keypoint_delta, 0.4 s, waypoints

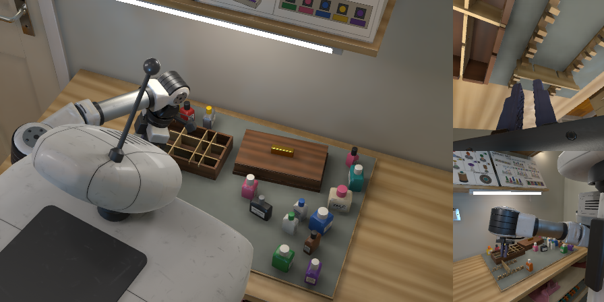R -205 1215 1071, -40 91 -10, 25 0 -97, 14. Base. Camera 1303, 1 75 66, 100 -1 0

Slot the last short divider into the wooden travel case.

R463500505518501435554501459 B500500500
